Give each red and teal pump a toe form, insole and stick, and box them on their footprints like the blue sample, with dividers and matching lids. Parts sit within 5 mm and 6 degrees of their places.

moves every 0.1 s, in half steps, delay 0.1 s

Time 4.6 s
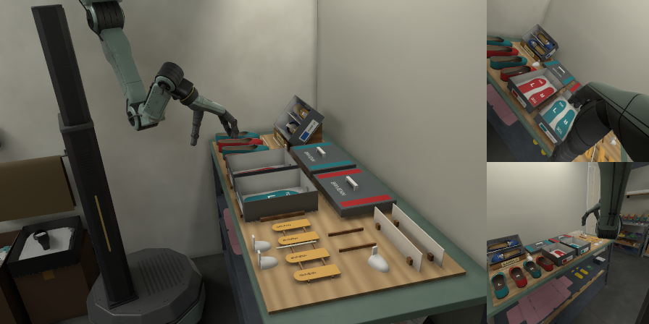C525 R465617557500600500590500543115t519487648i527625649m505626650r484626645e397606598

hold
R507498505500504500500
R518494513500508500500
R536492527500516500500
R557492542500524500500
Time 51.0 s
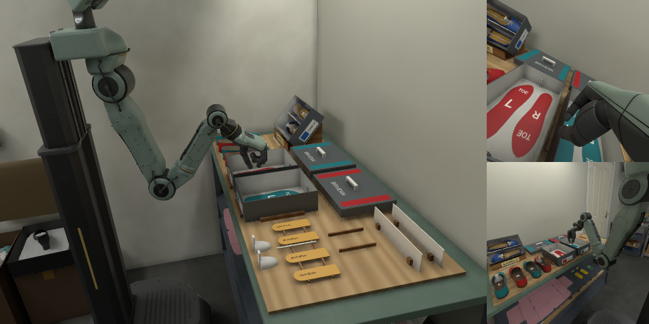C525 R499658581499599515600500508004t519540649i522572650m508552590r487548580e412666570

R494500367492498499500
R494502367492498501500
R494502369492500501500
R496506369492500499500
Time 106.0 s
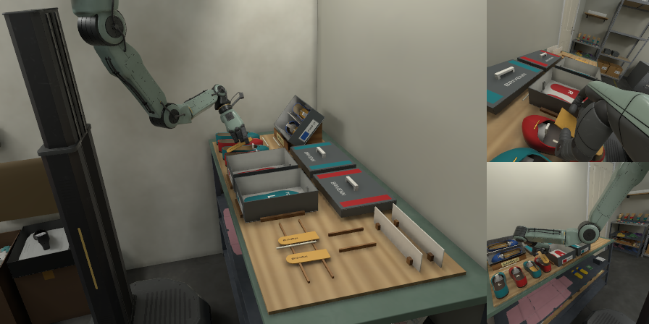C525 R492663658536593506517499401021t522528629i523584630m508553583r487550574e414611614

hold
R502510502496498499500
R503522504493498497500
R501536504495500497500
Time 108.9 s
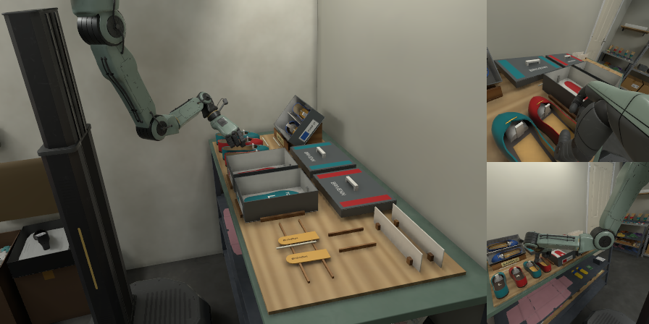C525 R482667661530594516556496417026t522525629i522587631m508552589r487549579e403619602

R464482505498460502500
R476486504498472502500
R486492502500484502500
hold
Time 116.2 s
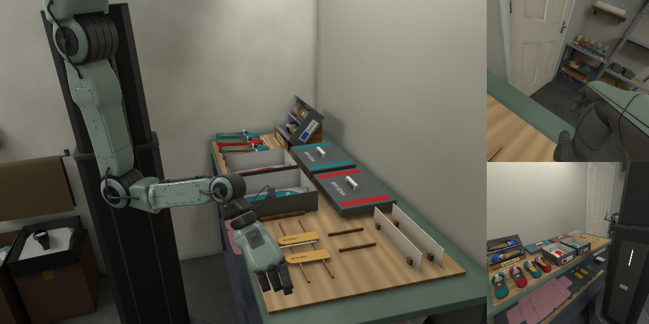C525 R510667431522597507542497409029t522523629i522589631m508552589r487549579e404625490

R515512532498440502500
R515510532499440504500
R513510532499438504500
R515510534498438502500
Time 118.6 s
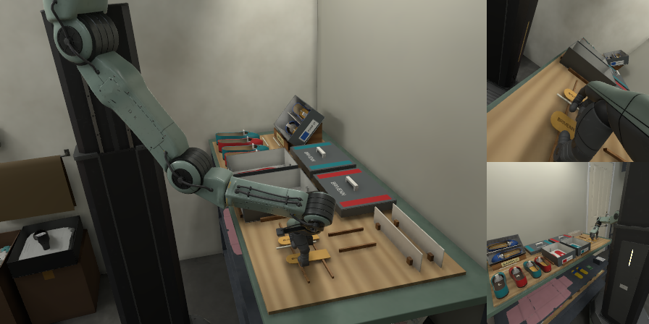C525 R527685478500600500483500599029t522523629i522589631m508552589r487549579e458607473

R500502500
hold
hold
R500494498500502500500
R497492496500504500500
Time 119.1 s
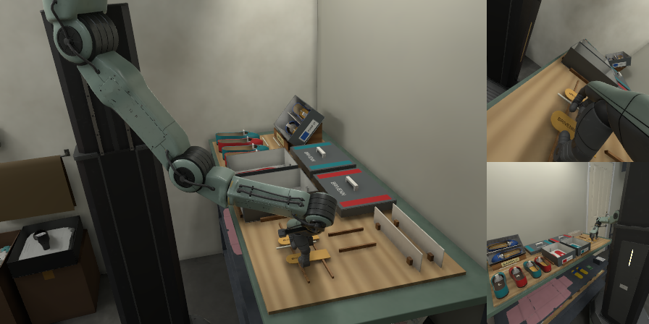C525 R527686478500600500483500598029t522523629i522589631m508552589r487549579e458607473

R495500497498504500500
R496508499498504500500
hold
hold
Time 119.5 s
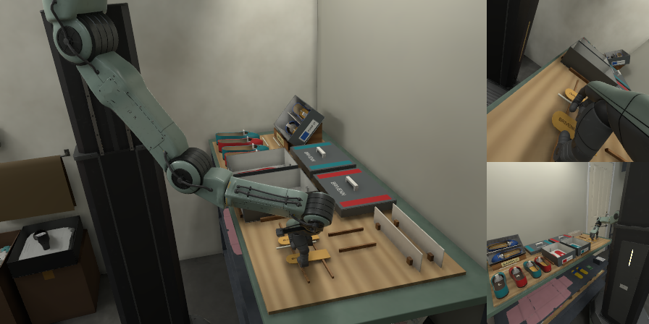C525 R526686478500600499486501599029t522523629i522589631m508552589r487549579e457608474

hold
R500508498502498500500
R500514498504498499500
R500516500
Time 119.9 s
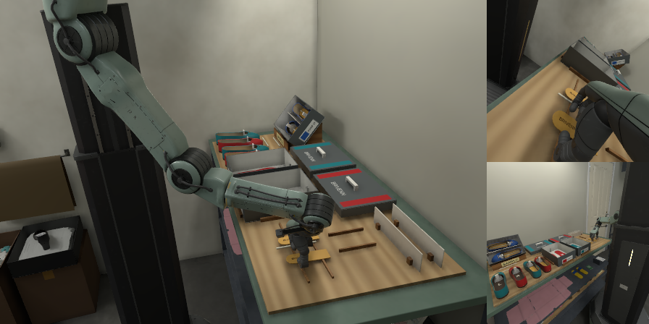C525 R526687477500600500485500599029t522523629i522589631m508552589r487549579e457607473

R500514500
hold
Ri499500500
hold
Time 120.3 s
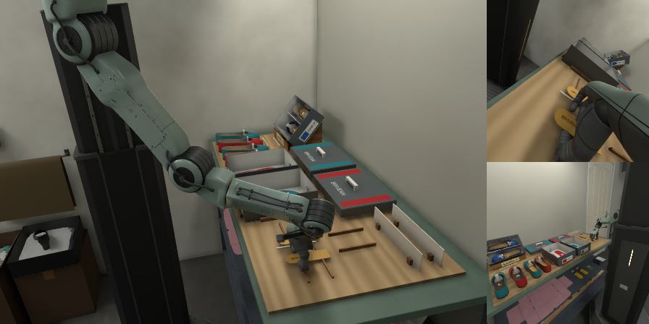C525 R526689478500600501485499599029t522523629i523589630m508552589r487549579e458606473

hold
Rt500502500i500497500
Rt500505500i500496500
hold
Rt500504501i500496501
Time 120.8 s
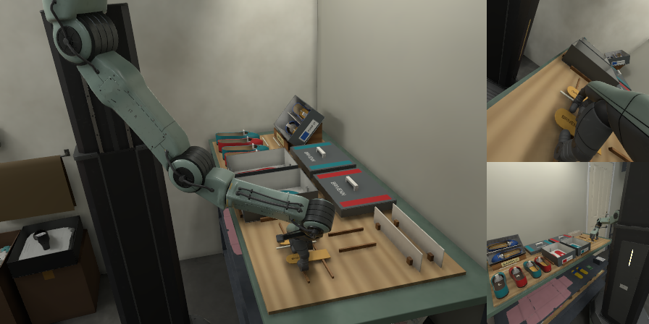C525 R527689477500600501485499599023t522527628i522586630m508552589r487549579e458606473

Rt500503501i500496501
Rt500503500i500496500
Rt500499500i500499500
Rt500500499i500498499m500500498r500500498
Rm500500496r500500496
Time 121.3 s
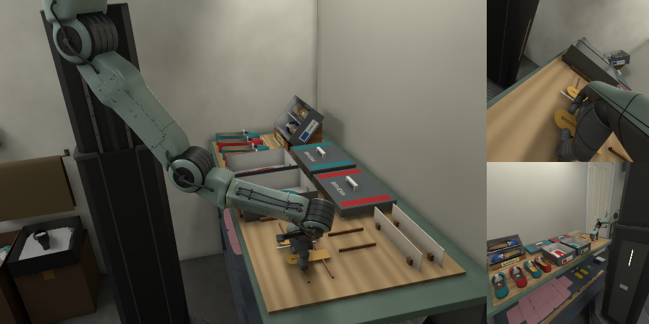C525 R527689477500600501485499599021t522528629i523584630m508552589r487549579e458606473

Rt500502500i500498500
Rm500500496r500500497
hold
hold
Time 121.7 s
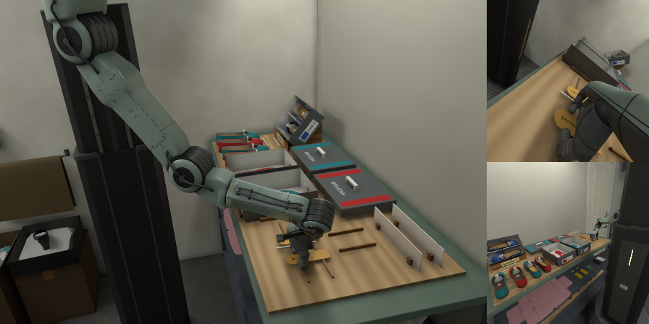C525 R527689477500600501485499599021t522528629i523584630m508553584r487549575e458606473

R498484502500500502500
R497460509501502504500m500500499r500501499
R498432527499508506500t500502499i500497499
R496412543498514510500
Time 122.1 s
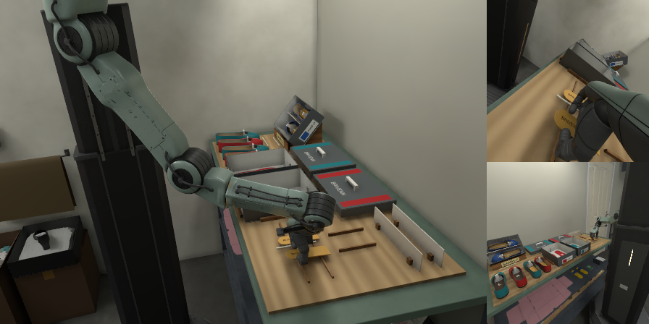C525 R526681480498600501488499599021t522528629i523583631m508553583r487550574e456609475

R494402554498518514500
R493404562499518518500
R496424551500516516500
R497450535502512512500
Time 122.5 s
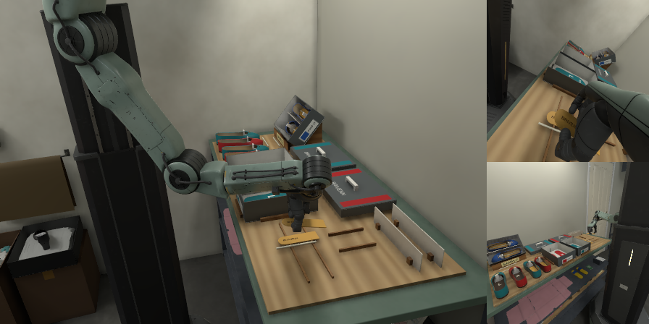C525 R525662491489599500499500600021t522528629i523583631m508553583r487550573e453610479

R497476519
R499492506
hold
hold
B499500500
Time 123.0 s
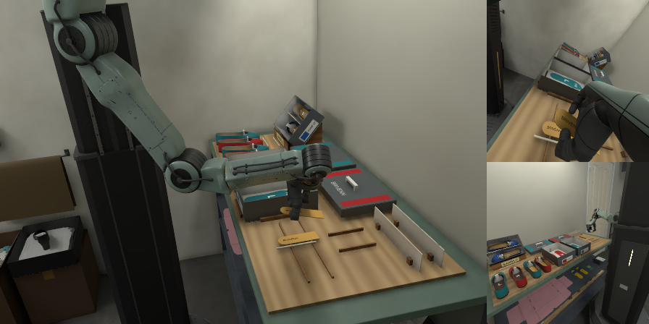C525 R524658494485599501503499600021t522528629i523583631m508553583r487550573e454610480

B494500499
B487500497
B479500495
B472500493
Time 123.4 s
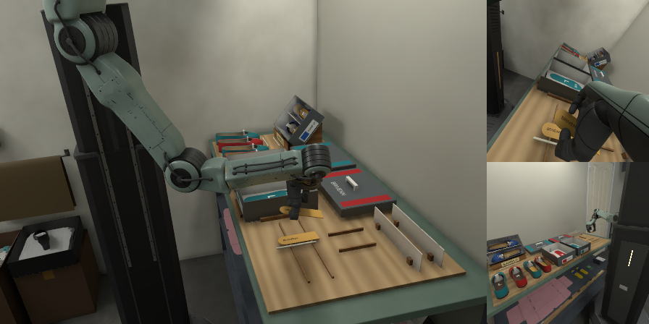C525 R523658497485599502503499600021t522528629i523583631m508553583r487550573e452610485

B465500492
B459500490
B454501489
B449501488
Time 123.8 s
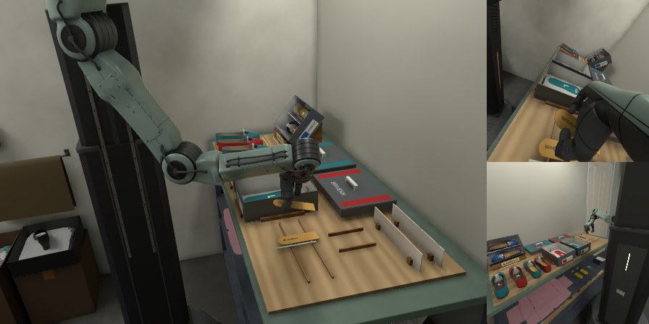C525 R519658508485599502505499600021t522528629i523583631m508553583r487550573e448610496

B445501490
B441501490
B439501488
B438501488
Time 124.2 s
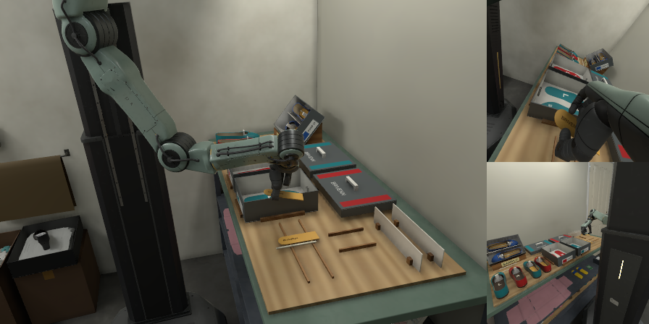C525 R512658529485599503509499600021t522528629i523583631m508552582r487550573e439610523

B438501488
B437501488
B439501488
B442501488
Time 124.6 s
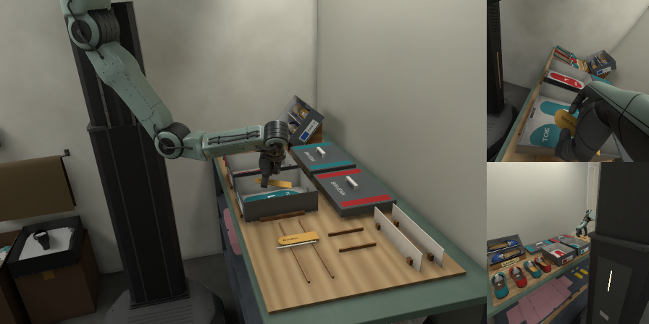C525 R505658551485599503513499599021t522528629i523583631m508552582r487550573e433610548

B445501489
B449500490
B454500492
B459500491
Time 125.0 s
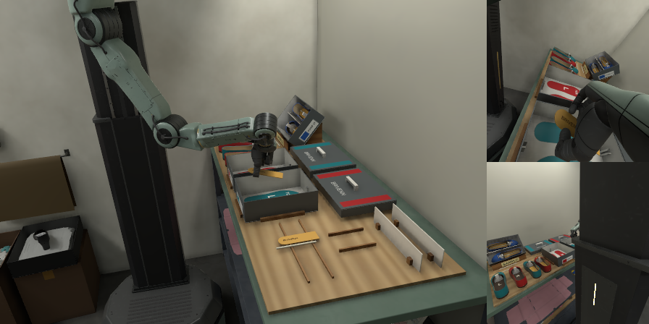C525 R500658571485599503516499599021t522528629i523583631m508553582r487550573e428610568

B465500492
B472500494
B480500495
B488500497
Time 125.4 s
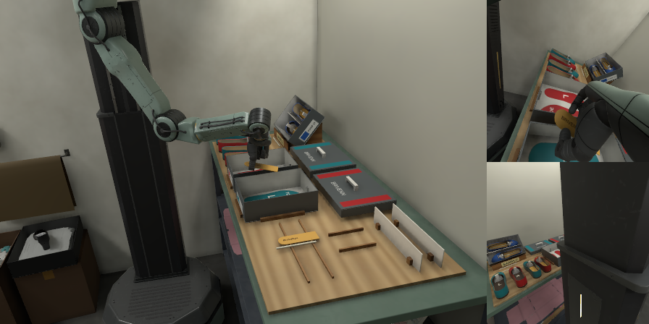C525 R498658582485599503518499598021t522528629i523583631m508552582r487550573e426610578

B495500499
B499500504
B500500511
B500500521
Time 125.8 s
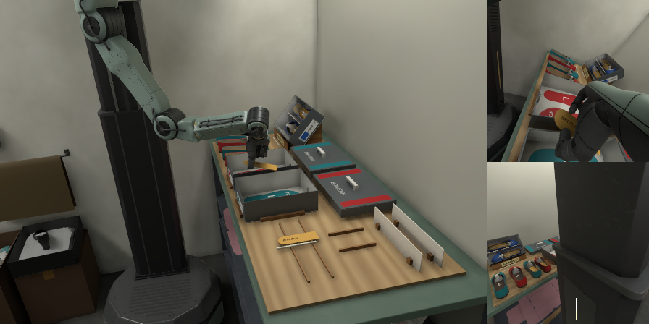C525 R497658584485599504519499598021t522528629i523583631m508552582r487550573e425610581

B500500530
R501500504 B500500537
B500500544
B500500550
